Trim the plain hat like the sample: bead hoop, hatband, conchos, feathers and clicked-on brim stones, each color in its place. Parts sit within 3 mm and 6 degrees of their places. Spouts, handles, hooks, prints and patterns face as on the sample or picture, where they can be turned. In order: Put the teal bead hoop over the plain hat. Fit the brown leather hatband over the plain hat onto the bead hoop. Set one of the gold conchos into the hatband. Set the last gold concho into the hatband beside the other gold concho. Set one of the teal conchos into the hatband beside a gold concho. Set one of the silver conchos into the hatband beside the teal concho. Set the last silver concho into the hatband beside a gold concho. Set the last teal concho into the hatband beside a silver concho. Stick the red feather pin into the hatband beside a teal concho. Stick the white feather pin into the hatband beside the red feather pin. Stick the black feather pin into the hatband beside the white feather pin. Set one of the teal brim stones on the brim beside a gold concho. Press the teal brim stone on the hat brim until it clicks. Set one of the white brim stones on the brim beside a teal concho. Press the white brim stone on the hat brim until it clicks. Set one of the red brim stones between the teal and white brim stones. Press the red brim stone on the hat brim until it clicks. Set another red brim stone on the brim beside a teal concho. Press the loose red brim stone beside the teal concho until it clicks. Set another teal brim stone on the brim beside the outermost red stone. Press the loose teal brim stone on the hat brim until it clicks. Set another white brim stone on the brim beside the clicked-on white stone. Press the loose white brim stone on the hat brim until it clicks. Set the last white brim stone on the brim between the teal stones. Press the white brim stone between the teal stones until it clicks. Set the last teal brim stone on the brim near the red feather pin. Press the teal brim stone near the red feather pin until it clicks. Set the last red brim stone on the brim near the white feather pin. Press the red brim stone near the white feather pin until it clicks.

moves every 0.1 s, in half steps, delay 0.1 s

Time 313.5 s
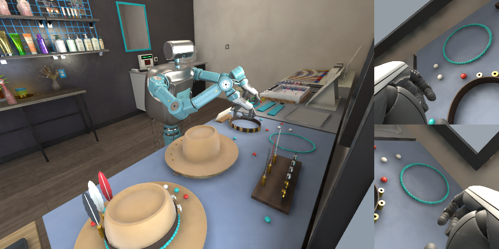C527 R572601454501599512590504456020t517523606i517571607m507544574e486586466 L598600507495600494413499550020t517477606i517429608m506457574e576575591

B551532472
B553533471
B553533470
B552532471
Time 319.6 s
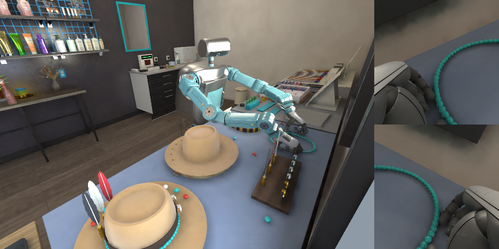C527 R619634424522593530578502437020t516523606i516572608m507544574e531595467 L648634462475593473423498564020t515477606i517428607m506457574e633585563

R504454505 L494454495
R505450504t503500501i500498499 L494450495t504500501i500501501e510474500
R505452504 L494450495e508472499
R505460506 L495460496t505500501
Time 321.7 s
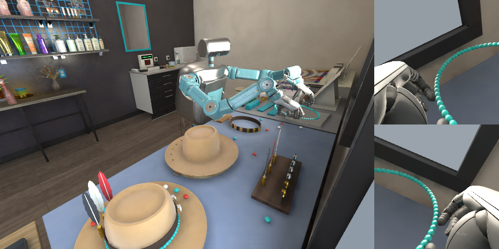C527 R625595445528593524567499426020t517523607i517571608m507544574e533588465 L659595478473593474433501575020t518478607i517429608m506457574e648570579

R530490609498520496500 L540490570498522499500
R532496610498518496500e536494522 L541496571498522499500
R532498610497518498500e534470511 L540498570497522498500
R529496607497518498500e539454512 L538498566497522498500
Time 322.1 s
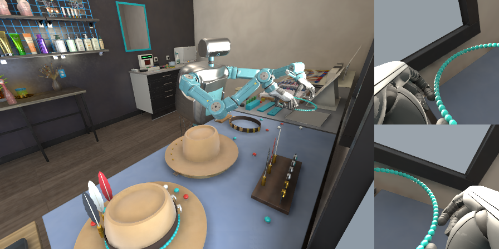C527 R630592466533593518555496416019t517523607i517571608m507544574e540589470 L669592493470593477445503583020t518477606i517429607m506457574e653570592

R528498602497518498500e543452520 L534500564497520498500t502500501
R526498588498516499500e545458527 L529500555498518499500t501500501
R523498573498512499500e541462526 L522500544498516499500
R517498553498508499500e530468520 L514500528498512499500i500500501
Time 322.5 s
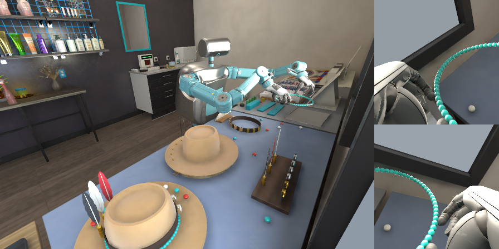C527 R636592485536593511543494410019t517523607i517571608m507544574e548581473 L678592507469592478457506590020t517477607i517429607m506457574e655572602

R514498538i500499499e521476516 L507500518500508500500t501500500
R509498522500502500500t501500499e513486510 L498500509
R507498510 L494500501
hold
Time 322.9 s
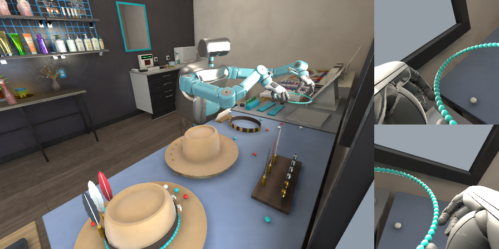C527 R638592493537593508538493408020t517523606i517571607m507544574e552576476 L681592512468592479461507592020t517477607i517429608m506457574e655572604

hold
R504498505 Li500501500
hold
Rt501500501 B500500498
Ri500498500 B500500497
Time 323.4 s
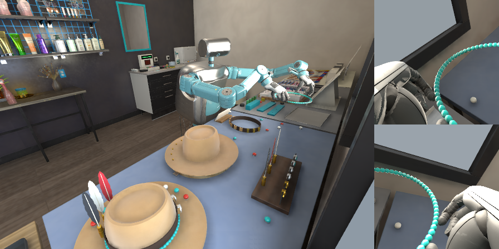C527 R638592493537593508538493408020t517523606i517571607m507544574e552576476 L681592512468592480461507592020t517477607i517429608m506457574e655572604

B500500496
Lt501500499 B500499495
B499499494
B499500493
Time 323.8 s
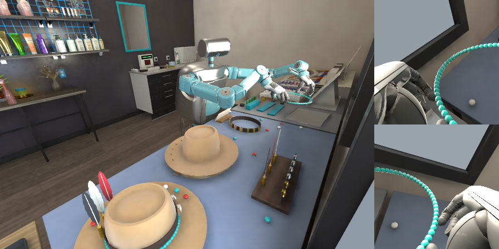C527 R636592491537593508536493407020t517523606i517571607m507544574e551576475 L680592510467592480463507593020t517478606i517429608m506457574e655572603

B500500491
B500500490
Ri500499500 B500500490
B500500489
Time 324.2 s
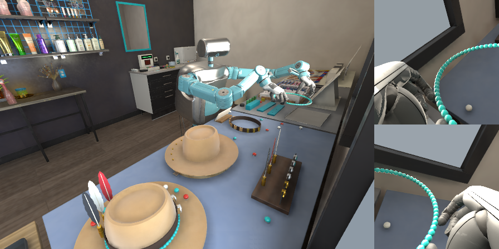C527 R633592488537593507534493406020t517523606i517571607m507544574e548576475 L677592506467592481465507594020t517478606i517429608m506457574e655572599

Lt501499501 B500500488
B500500487
B500499486
B500499486
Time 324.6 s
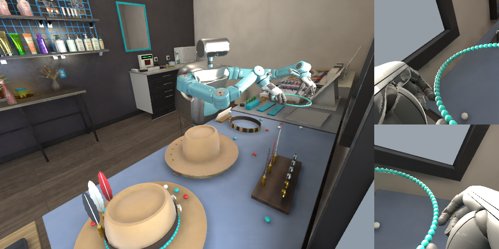C527 R629592483537593505530493405020t517523607i517571607m507544574e543576474 L674592500466592482469507595020t517477607i517429608m506457574e656572594

B500500485
B500500484
B500500484
B500499484
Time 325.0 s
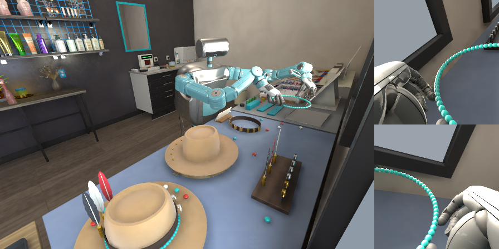C527 R624592478537593503525493404020t517523607i517571607m507544574e538576472 L669592492465592484474507596020t517477607i517429608m506457574e656572587

B500499483
B500500483
Ri500499500 Li500500499 B500500483
Ri500500501 B499500483
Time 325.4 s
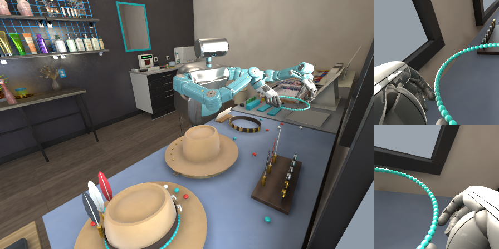C527 R618592473538593501520493402020t517523607i517571607m507544574e532576471 L664592484464592486479507597020t517477607i517429608m506457574e655572580

Lt501500499 B499499483
B500499483
Ri500499500 Lt501500500 B500500483
B500500483
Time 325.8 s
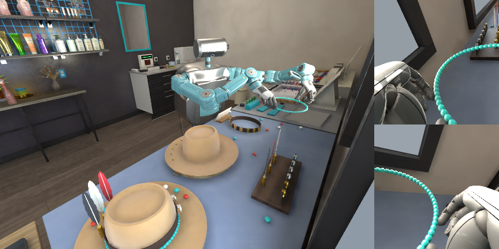C527 R611592467538593499515493401020t517523607i517571608m507544574e525576471 L658592476464592488484507598020t517477606i517428607m506457574e654572573

Li500501501 B500500483
B500500483
Ri500500499 B500499484
B500499485
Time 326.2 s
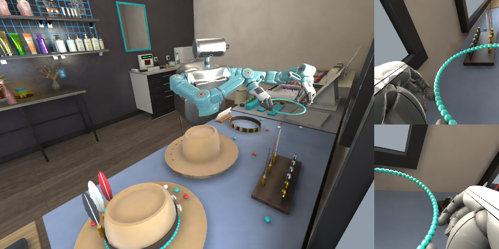C527 R605592463538593497510493401020t517523607i517571608m507544574e519576471 L652592469463592490489507599020t517477606i517429608m506457574e653572566

B500500485
Ri500499500 B500500486
B500500487
B500500487
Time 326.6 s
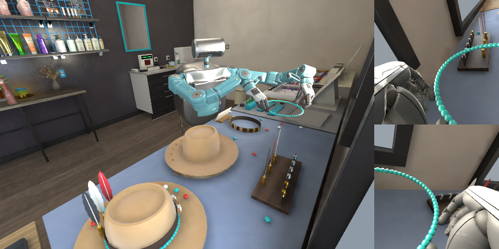C527 R599592459537593496505493400020t517523606i517572607m507544574e513576471 L646592463463592491494507600020t517477606i517429608m506457574e652572559

B500499488
B500499489
B500500490
B500500491
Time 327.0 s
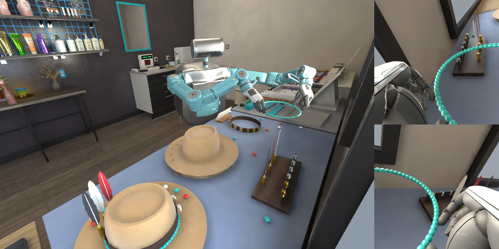C527 R594592456537593494502493400020t517523606i517571607m507544574e508576471 L641592459462592493497507600020t517477606i517429608m506457574e650572554

B499500492
B499500493
Ri500498500 B500500494
B501500495
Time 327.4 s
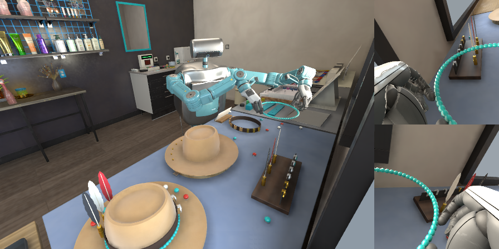C527 R590592454537593493499493400020t517523606i517571607m507544574e505576472 L638592456462592494500507600020t517477606i517429608m506457574e649572551

B500500496
Lt500500501
hold
B500500497
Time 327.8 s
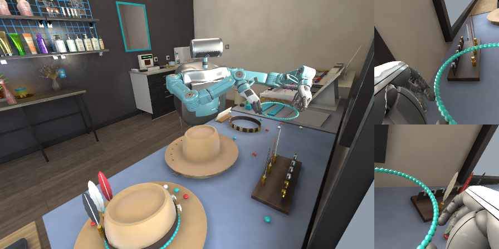C527 R589592454537593493498493400020t517523607i517571608m507544574e504576472 L637592455462592494501507600020t517478607i517429608m506457574e649572549

Rt501500499 Lt501500500 B500500488
B500499476
B500499464
Rt501501500 B500499452
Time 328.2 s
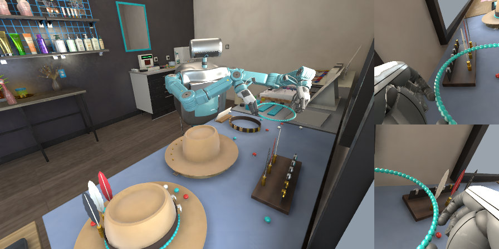C527 R582592450536593491493493400020t517522606i517571608m507544574e499576472 L629592449462592496506507600020t517478607i517429608m506457574e647572545

B499499442
B499498435
Ri500499500 B499498430
Rt501500501 B500498428
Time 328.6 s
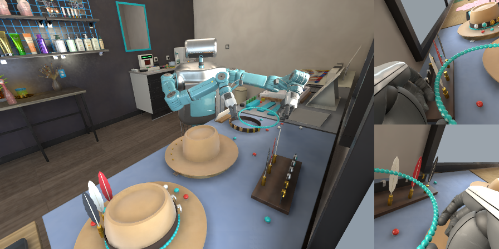C527 R554592441534593484475493403019t517523606i517571608m507544574e479576477 L601592431462592503524507597020t517478607i517429608m506457574e637572523

B500499427
B499499429
Lt501499499 B499499434
B499498442
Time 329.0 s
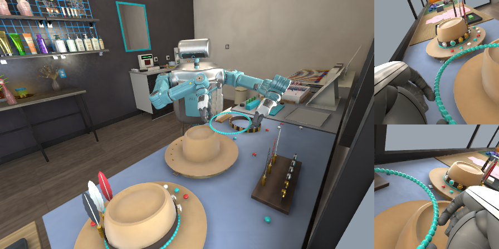C527 R520592436530593477454493412020t517523607i517571608m507544574e454576489 L563592416463592512545507589020t517478607i517429608m506457574e619572498

B500498450
B500499461
Lt501500500 B500500473
Rt501500500 B500500486
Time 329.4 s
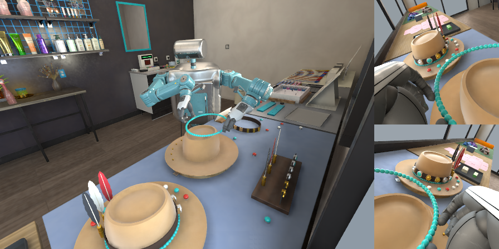C527 R497592437527593473442493419020t517523607i517571608m507544574e439576500 L537592411466592517557507582019t517477606i517429608m506457574e602572483

hold
hold
hold
hold
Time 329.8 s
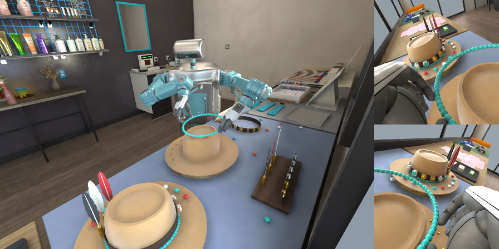C527 R495592438526593473441493420020t517523606i517571608m507544574e437576502 L535592411466592517559507581020t517477606i517429608m506457574e600572481

Lt501500501
hold
hold
R500508500 L485510503500504500500
R493518500500500500500 L479520501i501501500
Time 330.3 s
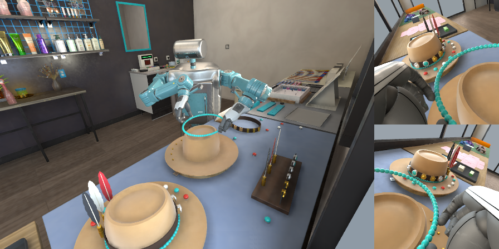C527 R495592438526593473441493420020t517523606i517571608m507544574e437576502 L535592411466592517559507581020t517477607i517429608m506457574e600572481

R490524500 L476526502498504499500
R493520500498500499500 L478522503498504499500
R497510500498500499500 L485512503500504500500
R503504500 L489504504
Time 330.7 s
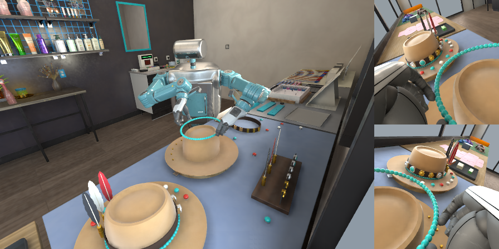C527 R493596438526593472440493421020t517523606i517571608m507544574e434579503 L532596411466593517560507580020t517478607i517429608m506457574e598574480

L492502504
Lt500500499
L492502504
R506510499499500502500 L492512504497506500500
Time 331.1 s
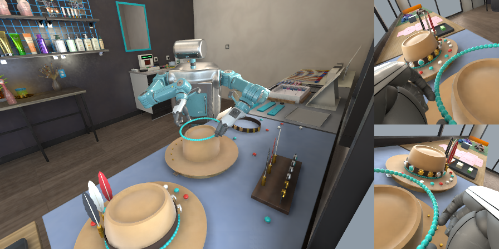C527 R492597438526592472439493421020t517523606i517571608m507544574e434579503 L531597410466592518560507580020t517478607i517429608m506457574e597574480

R508522503496504502500 L490524503496508502500t501499500i500501501
R509538504495506504500 L490540500495510504500
R509550504494506505500 L488550499494510505500
R508554503495504504500 L489556502495508504500
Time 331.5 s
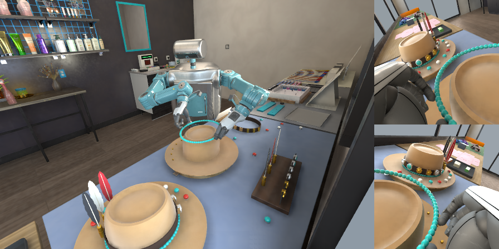C527 R493602439523592469437490423020t517523606i517571608m507544574e434582504 L530602410465592517563510577020t517477606i517429608m506457574e597577480

R507552500e502522507 L490556503
R506548499e501518506 L492550504
R504544498500500500500t500500499i501500500e501518506 L494544505i501500499
R504538498 L494540505
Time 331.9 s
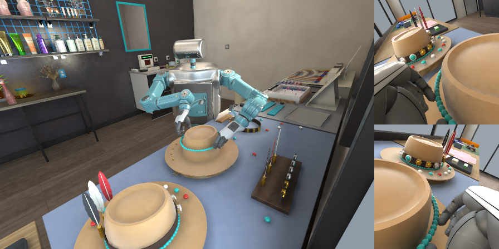C527 R493613439521592467435488425020t517523606i517571608m507544574e435587506 L530613409464592516564512575019t517477606i517429608m506457574e596583482

R505534496 L494538505
R504536498 L492536504
R506534499t500500501 L492536504t500500501
R506528499 L494532505
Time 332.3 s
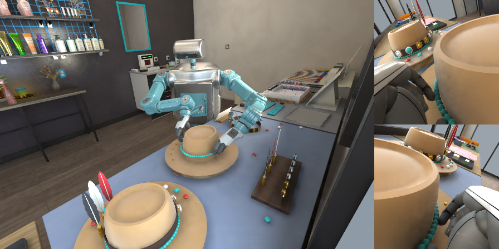C527 R493621439521592467435488425020t517523606i517571607m507544574e435591507 L530621410464592516565512575019t517477606i517429607m506457574e596586482

R505520496 L494522505
R505510496 L494512505t501500500i500500501
hold
hold
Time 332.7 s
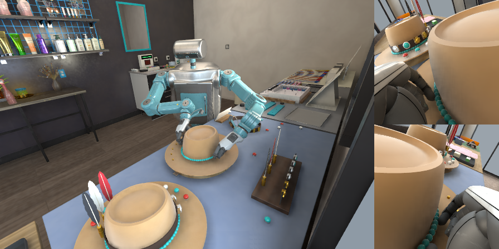C527 R493625439521592467435488425020t517523606i517572607m507544574e435594508 L530625410464592516564512575019t517477607i517429607m506457574e595588483

L492504504
R503504500t501499501i501499501 L493504502
R496502505 L501504498t501501501
R489500512 L509500492
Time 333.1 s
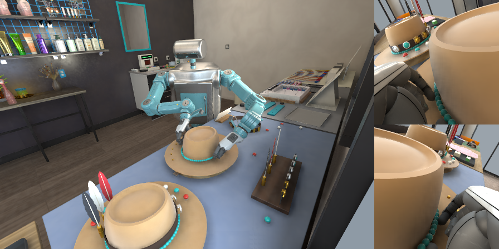C527 R493625439521592467435488425019t517523606i517572608m507544574e435594508 L530625409464592516565512575019t517477606i517429608m506457574e595588483

R481486515i500499500 L519486485i500501500
R477470517t499499501e472484501 L523470480t499501500
R477448517t499500500i499500499e471474498 L525448481
R477438517e474472498 L523438483
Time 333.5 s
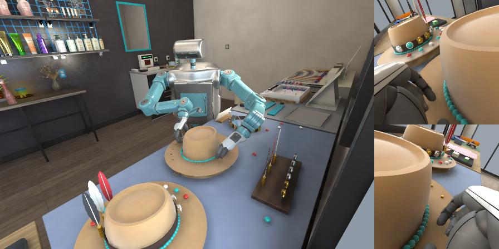C527 R490622442521592467435488425020t518522607i517571608m507544574e430593509 L533623407464592516565512575020t518478607i517429608m506457574e594586482

R482446514e481476498 L519446485t499500500i500499500
R486464509 L513462490
R494482505 L506480495
R499494502
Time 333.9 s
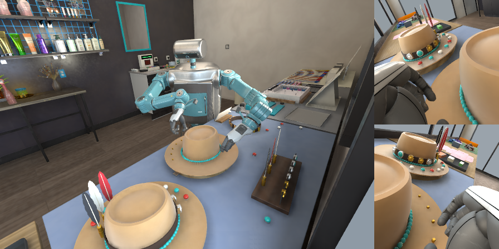C527 R486612445521592467435488425019t517523607i517571607m507544574e426588508 L537612404464592516565512575020t517478607i517429608m506457574e593580480

hold
hold
Rt500499501i500502502
Rt501495508i499508510
R500500500t502483516i498521517
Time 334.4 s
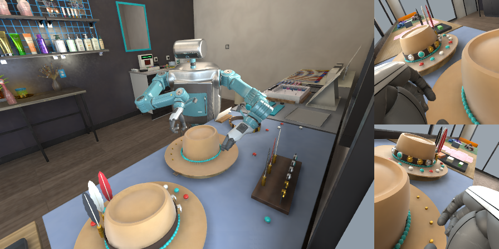C527 R485611446521592467435488425021t517522608i517572609m507544574e426588508 L537611403464592516565512575020t517478607i517428608m506457574e593580479

Rt499472515i499527513
Rt500473507i500521505
Rt498482500i501510500
Rt498492499i500505499
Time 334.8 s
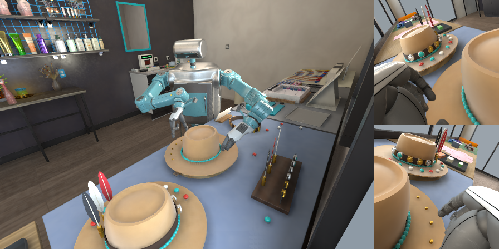C527 R485611446521592467435488425065t517493624i515602625m507544574e426588508 L537611403464592516565512575020t517478607i517428608m506457574e593580479

Ri500503499
hold
hold
R504490501502494501500t500504501i500497501 L503488510
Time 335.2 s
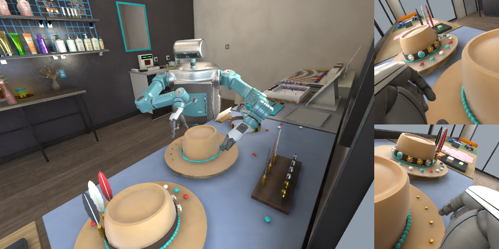C527 R485611446521592467435488425071t515488623i515604624m507544574e426588508 L537611403464592516565512575020t517478607i517428608m506457574e593580479

R512478501502486501500t500503501i500499500 L507472523503498500500
R518464503503476502500 L515450539504496498500e552484517
R525454504506466505500 L518434552506494499500e563476523
R532440504508458506500 L522418567508492499500
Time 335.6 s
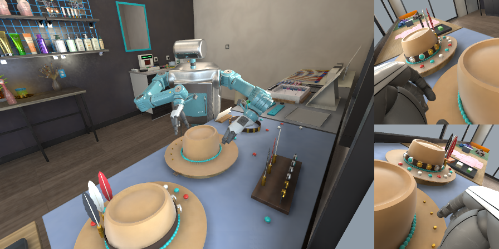C527 R488605446523593472446488417065t515491624i515599626m507544574e425585508 L539603409465592517564510576020t517478607i517428608m506457574e599578482

R536432505507454508500 L525406577508490499500
R534436505505456506500 L528400579508490499500
R528448503504464505500e500460493 L526402578511492498500
R520462503502474504500 L522412570511492498500
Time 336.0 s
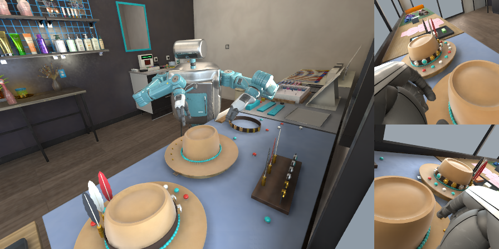C527 R495592448526595484475491404065t515491624i515598626m507544574e426577505 L545583425465592519558505581020t517478607i517428608m506457574e613572488

R513474502502482504500 L519426557508494499500
L516446542506496499500
L509466527
L505484514
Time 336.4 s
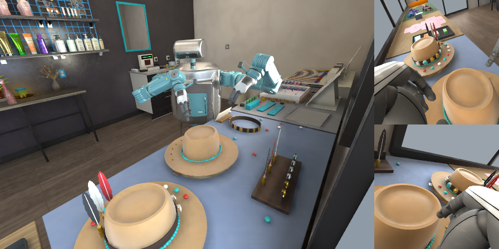C527 R498588448525596488486491401065t515491624i515598626m507544574e426572504 L549569437465591522554501584020t517478607i517428608m506457574e619565492

R500500500 L502494504502500501500
L500498500
hold
B500500501
B500500508
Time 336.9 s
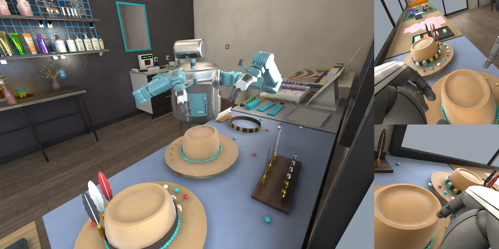C527 R498588448525596488486491401065t515491624i515598626m507544574e426572504 L549568438464591523554500584020t517478607i517428608m506457574e619564493

B500501521
B500502535
B500503547
B500503558
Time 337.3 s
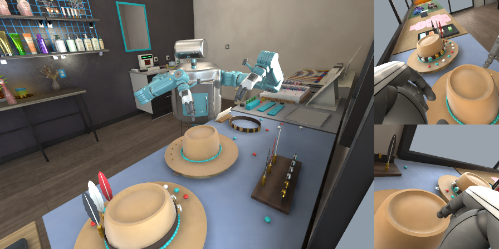C527 R507588447526596489492491401065t515491624i515598626m507544574e432572499 L558568440463591521549500587020t517478607i517428608m506457574e625564499

B500503565
B500503569
B500504570
B501504568
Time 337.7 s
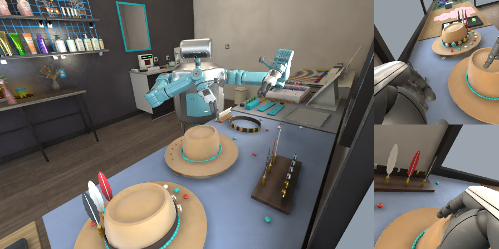C527 R536588448527596495511491401065t515491624i515598626m507544574e453572484 L588568451459591513531500595020t517478607i517428608m506457574e642564522

B501503562
B500502554
B500502543
B500502530
